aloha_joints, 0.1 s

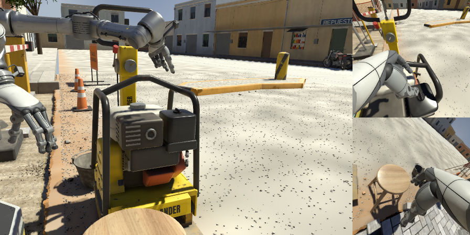R joints 77 43 -75 97 -131 73 -104, 653 -64 793, 0 0 -100, 100 0 0, 104, tips 9 -10 133, 25 112 135, 7 113 135, -11 113 131. L joints 78 51 -77 58 55 -110 167, 768 537 937, 36 39 -85, 74 -67 0, 29, tips 13 -19 134, 16 -82 135, 7 -47 81, -11 -43 71. Torso joints 599. Camera 1203 -503 1032, -34 90 -26, 93 36 3
[1.369, 0.882, -1.347, 1.020, 0.953, -1.927, 2.917, 0.28, 0.013, -0.019, 0.134, 0.016, -0.082, 0.135, 0.007, -0.047, 0.081, -0.011, -0.043, 0.071, 1.339, 0.752, -1.309, 1.686, -2.282, 1.266, -1.816, 1.00, 0.009, -0.010, 0.133, 0.025, 0.112, 0.135, 0.007, 0.113, 0.135, -0.011, 0.113, 0.131, 0.599]

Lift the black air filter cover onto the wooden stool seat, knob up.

[1.369, 0.878, -1.340, 1.013, 0.947, -1.930, 2.910, 0.28, 0.013, -0.019, 0.134, 0.016, -0.082, 0.135, 0.007, -0.047, 0.081, -0.011, -0.043, 0.072, 1.340, 0.754, -1.307, 1.688, -2.280, 1.267, -1.818, 1.00, 0.009, -0.010, 0.133, 0.025, 0.112, 0.135, 0.007, 0.113, 0.135, -0.011, 0.113, 0.131, 0.573]
